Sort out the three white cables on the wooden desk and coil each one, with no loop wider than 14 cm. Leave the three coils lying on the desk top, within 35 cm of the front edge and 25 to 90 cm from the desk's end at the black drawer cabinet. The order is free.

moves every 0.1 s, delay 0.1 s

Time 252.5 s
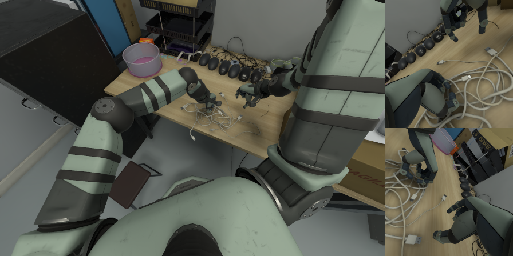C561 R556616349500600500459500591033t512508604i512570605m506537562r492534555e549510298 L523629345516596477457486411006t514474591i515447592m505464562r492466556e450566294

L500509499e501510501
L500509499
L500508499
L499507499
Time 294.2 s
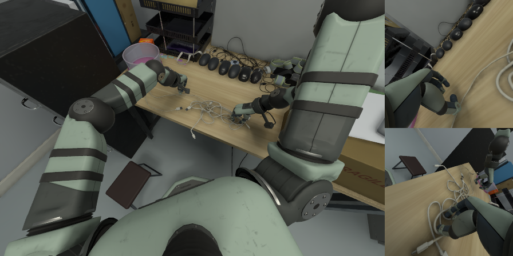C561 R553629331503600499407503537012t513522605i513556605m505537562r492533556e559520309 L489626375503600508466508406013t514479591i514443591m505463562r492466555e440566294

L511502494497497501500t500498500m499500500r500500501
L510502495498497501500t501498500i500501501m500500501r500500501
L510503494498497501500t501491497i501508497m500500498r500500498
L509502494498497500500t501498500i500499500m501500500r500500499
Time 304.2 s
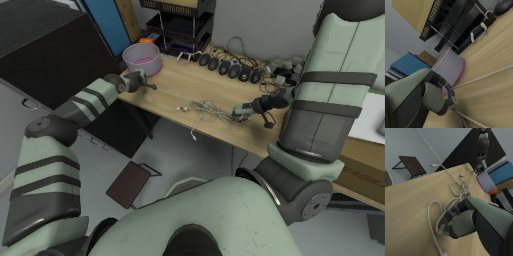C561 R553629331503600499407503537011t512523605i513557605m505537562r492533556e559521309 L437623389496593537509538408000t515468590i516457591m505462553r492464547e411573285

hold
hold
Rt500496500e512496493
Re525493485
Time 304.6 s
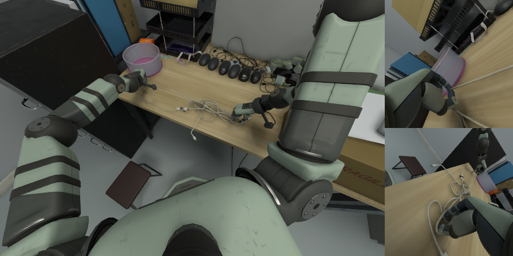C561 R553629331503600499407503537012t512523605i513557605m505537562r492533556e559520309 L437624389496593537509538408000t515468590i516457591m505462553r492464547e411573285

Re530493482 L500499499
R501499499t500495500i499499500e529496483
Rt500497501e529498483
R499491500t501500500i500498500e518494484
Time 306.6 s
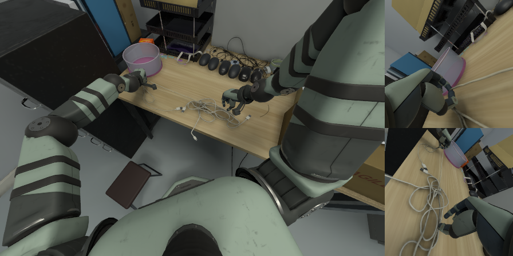C561 R538615341501600500448500586007t512525604i513552605m505537563r492534555e547506292 L437623389496593537510537408000t515468590i516457591m505462553r492464547e412573285

hold
Re505500501
Re520499497
Re533500495
Re538502494
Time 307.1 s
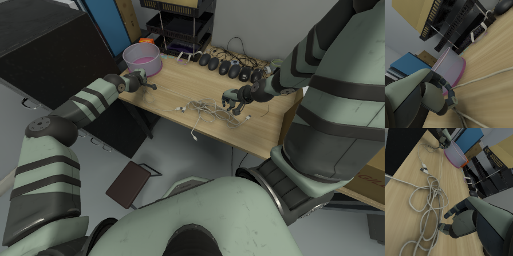C561 R538615341500600500448500586007t512525604i513552605m505537563r492534555e555505290 L437624389496593537510537408000t515468590i516457591m505462553r492464547e412573285

Re539505495
Re538508496
Re537510497
R500498499e537513497
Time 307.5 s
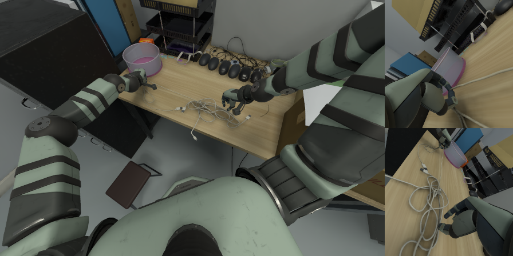C561 R538615341500600500448500586007t512525604i513552605m505537563r492534555e572508288 L437623389496593537509537408000t515468590i516457591m505462553r492464547e412573285

R498499500500502500500e529514501
R487501507500513499500e491504513
R475503513500525499500e447492524
R466504516500531499500e420489525
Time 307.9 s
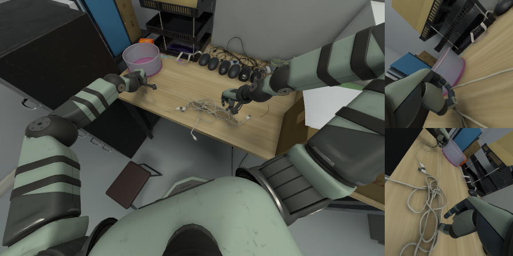C561 R534616343500600499460501592007t512525604i513553605m505537563r492534555e568509292 L436623390496593537509538408000t515468590i516457591m505462553r492464547e411573285

R465504516501532500500e414496518
R466505516501533501500
R468505516500533501500
R468505517500533500500
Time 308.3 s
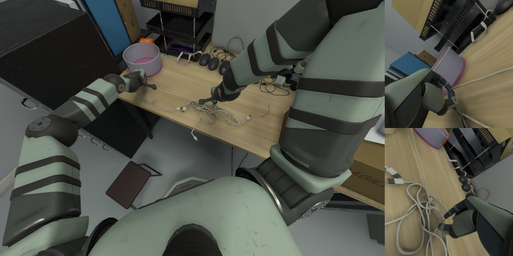C561 R521618351501600499507501600007t512525604i513553605m505537563r492534555e535510297 L437624389496593537510537408000t515468590i516457591m505462553r492464547e412573285

R471504515501530500500
R481502509501519500500
hold
hold
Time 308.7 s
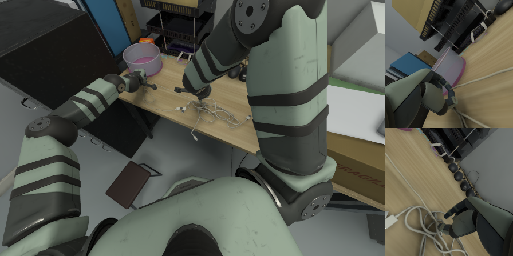C561 R511619356501600500541500591007t512525604i513553605m505537563r492534555e522516298 L437624389497593537510537408000t515468590i516457591m505462553r492464547e412573285

hold
hold
hold
hold
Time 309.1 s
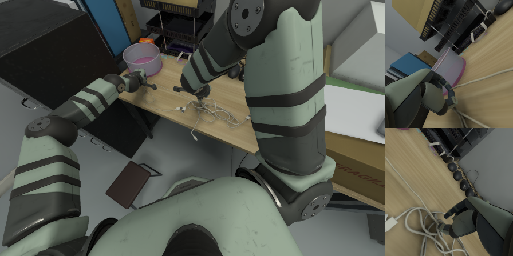C561 R511619356501600500540500591007t512525604i513553605m505537563r492534555e521515298 L437623389496593537510538408000t515468590i516457591m505462553r492464547e412573285

hold
R501507499
R501514500
R501516500
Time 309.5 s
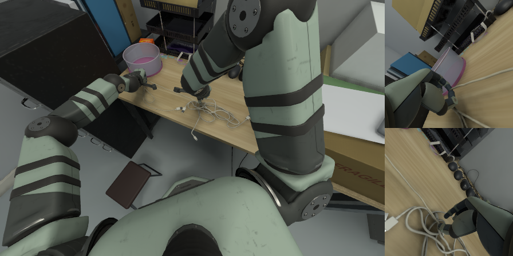C561 R511622357501600500540500591007t512525604i513553605m505537563r492534555e521517300 L437623389496593537510538408000t515468590i516457591m505462553r492464547e412573285

R501514499
R501512499
R502510499 L499498498
R502506499 L494498498500499500500
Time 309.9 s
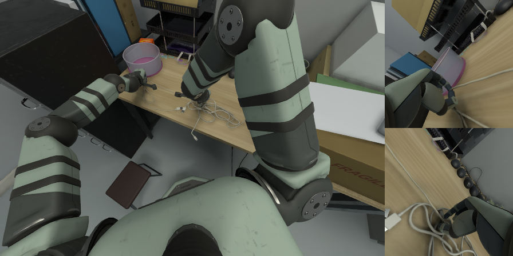C561 R511627357501600500540499591008t512524604i513553605m505537563r492534555e519521302 L437623389496593537509538408000t515468590i516457591m505462553r492464547e412573285

L489499498500498500500
Rt500502500i500501500 L485499498500497500500
L484498498
L484497498500498500500
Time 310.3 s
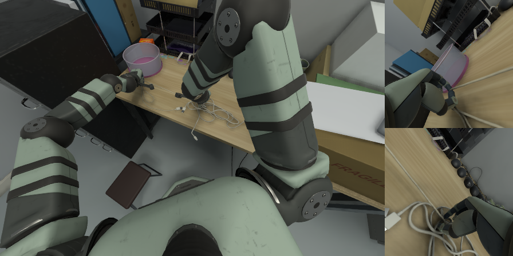C561 R511628357501600500540499591007t514525605i513553605m505537563r492534555e519521303 L432623389496593537512537408000t515468590i516457591m505462553r492464547e410572284

L483497498500497500500
L483498498500497500500
Rt498501500i500501501 L485498498500497500500
Rt498501500 L492498498
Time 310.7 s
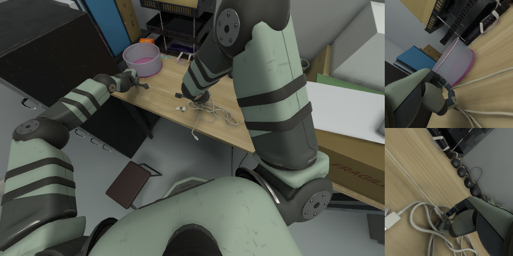C561 R511628357501600500540499591007t513526605i513553605m505537563r492534555e519521303 L425623388494593537516537409000t515468590i516457591m505462553r492464547e407572282

Rt498501500
hold
Rt500499500
Rt501499500
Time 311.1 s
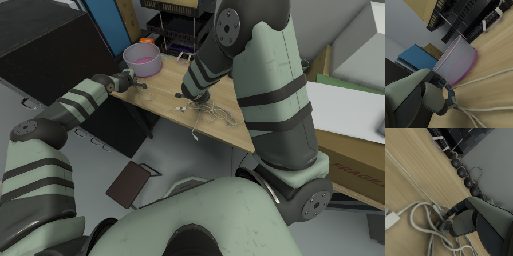C561 R511628357501600500540499591006t512526605i513552605m505537563r492534555e519521303 L424622388494593537516537409000t515468590i516457591m505462553r492464547e407571282

Ri499502500
hold
L502500499
hold
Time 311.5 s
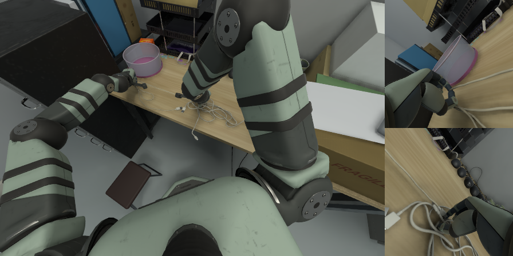C561 R511628357501600500540499591007t512526605i513552605m505537563r492534555e519521303 L424622388494593537516537409000t515468590i516457591m505462553r492464547e407571282

Ri499503501
hold
hold
hold
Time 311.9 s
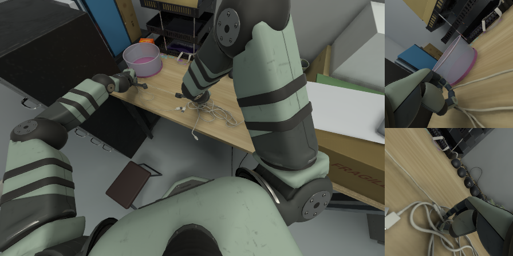C561 R511628357501600500540499592007t513526605i513553606m505537563r492534555e519521303 L425623388494593537516537409000t515468590i516457591m505462553r492464547e407572282

L500499500
hold
hold
L501499499
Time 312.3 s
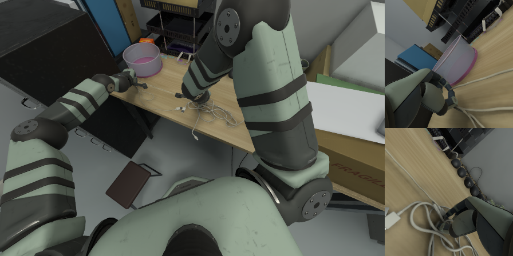C561 R511628357501600500540499592007t513526605i513553606m505537563r492534555e519521303 L424623388494593537516537409000t515468590i516457591m505462553r492464547e407572282

hold
hold
R506501495i499503500 L495496498499504500500
R511501491 L489494497497507500500
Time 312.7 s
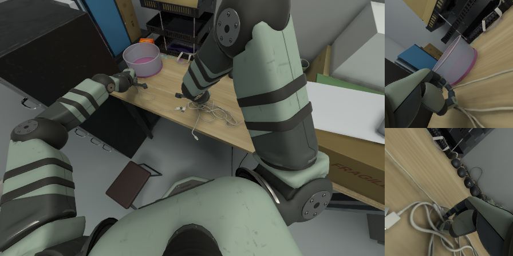C561 R512628356501600500540499592007t513526605i513554606m505537563r492534555e519521302 L424622388495593536514537408000t515468590i516457591m505462553r492464547e407571282

R514501488i500502500 L486493496497509500500
R514501488 L488492496497509500500
R514500488 L487492496496509500500
R514500488i499500500 L489494496496509500500
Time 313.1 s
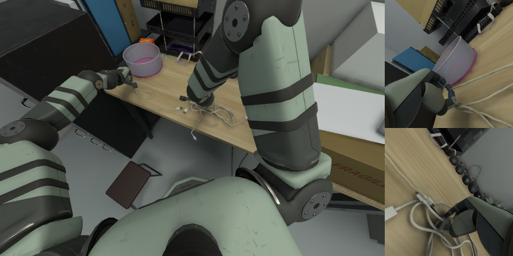C561 R517628353501600501540499592008t513526605i513555605m505537563r492534555e521519302 L419620387499595533504533406000t515468590i516457591m505462553r492464547e404569280

R514501489 L490498496496509500500
R513499490i499499500 L491502496495509500500
R508491493i500499500 L494508497493511501500
R502482497 L498513498492512501500
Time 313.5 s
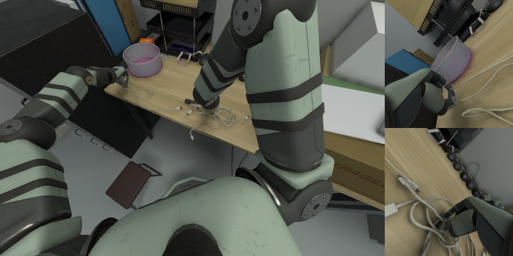C561 R522627348501600500540500592008t513525605i513554606m505537563r492534555e524516300 L414621385503597524488524404000t515468590i516457591m505462553r492464547e406567281

R499477500 L500517497492512501500
R498477501i500499500 L501518497493511501500
R499485500 L502510497496507501500e530512515
Le516507507
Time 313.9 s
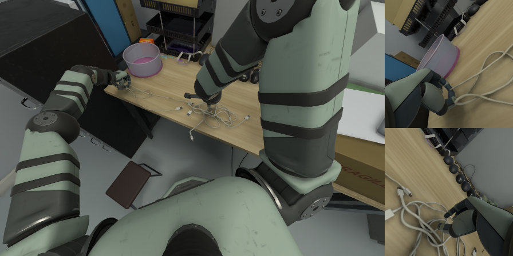C561 R521618348501600500540500591007t513525605i513553606m505537563r492534555e527511295 L414627385504599514473514405000t515468590i516457591m505462553r492464547e418571288

hold
hold
hold
L501499498
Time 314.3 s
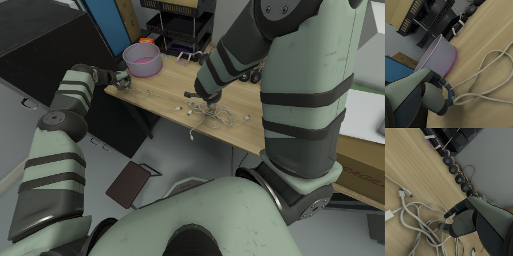C561 R521618348501600500540500591007t513525605i513553606m505537563r492534555e528511295 L414628385504599514473514405000t515468590i516457591m505462553r492464547e418571288

hold
R501500500
hold
hold
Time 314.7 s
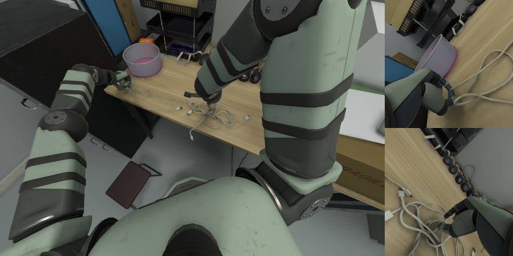C561 R521618349501600500540500591007t513525605i513553606m505537563r492534555e528511295 L414627385504599514473514405000t515468590i516457591m505462553r492464547e419571288

hold
Lt501491497i502508496m500500501r500500501
Lt499505505i499493505m500502503r500501504
Lt498524509i497473509m500500505
Lt498529508i496470508m500501505r500503506
Lt499526505i498472504m500500505r500502506
Lm500500505r500501504
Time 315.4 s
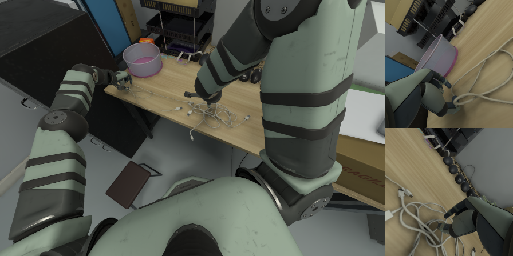C561 R521618349501600500540500591007t513525605i513553606m505537563r492534555e528511295 L414628385504599514473514405030t513490600i513432601m505463558r492466552e419571288

Lm500500504r500500502
Lt499502500
Lt498501500r500500501
hold
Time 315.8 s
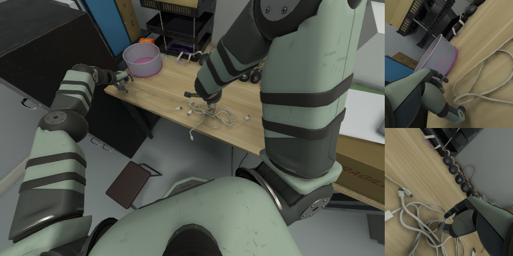C561 R521618349501600500540500591007t513525605i513553606m505537563r492534555e528511295 L414628385504599514473514405043t513499600i513422600m505464562r492466555e419571288

Lt501500500
Lt501500500
hold
hold
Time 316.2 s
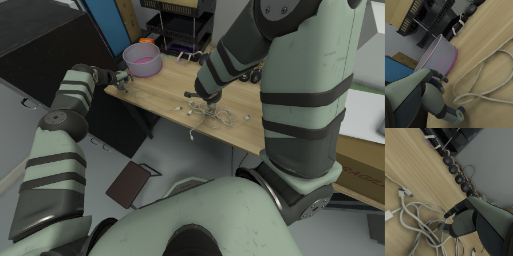C561 R521618349501600500540500591007t513525605i513553606m505537563r492534555e528511295 L414628385504599514473514405044t512499600i513422600m505464562r492466556e419571288

hold
hold
hold
hold
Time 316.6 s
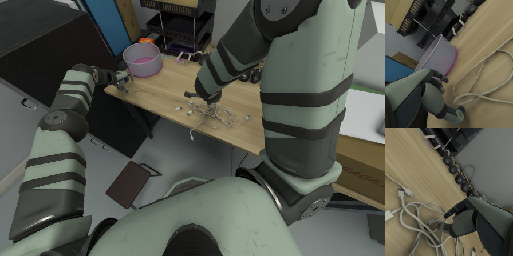C561 R521618349501600500540500591007t513525605i513553606m505537563r492534555e528511295 L414628385504599514473514405044t512499600i513422600m505464562r492466556e419571288

hold
hold
L501494496
L501485494
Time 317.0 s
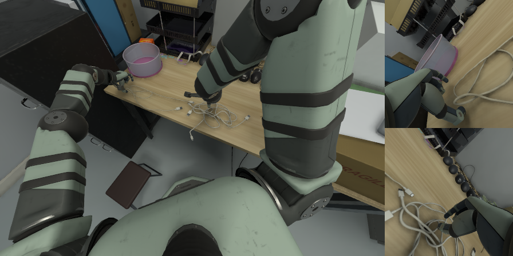C561 R521618349501600500540500591007t513525605i513553606m505537563r492534555e528511295 L414627385504599514473514405044t512499600i513422600m505464562r492466556e418571288

L500477493
L501475492
L501481493
L501491495
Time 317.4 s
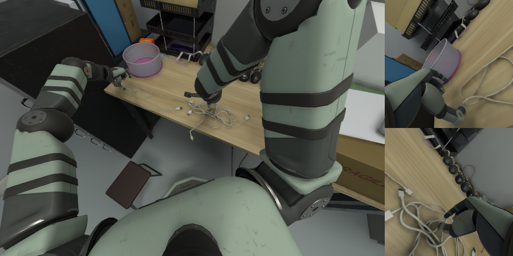C561 R521618349501600500540500591007t513525605i513553606m505537563r492534555e528511295 L414620383504599514473514405044t512499600i513422600m505464562r492466556e413566285

hold
hold
hold
L501499498500501500500
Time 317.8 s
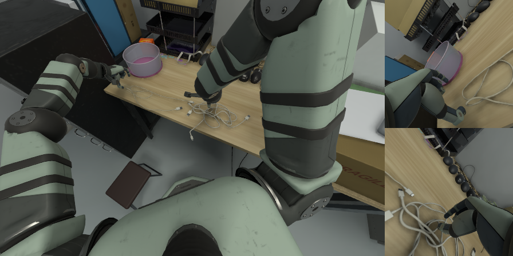C561 R521618349501600500540500591007t513525605i513553606m505537563r492534555e528511295 L414618382504599514473514405044t512499600i513422600m505464562r492466556e412564284

hold
hold
hold
hold
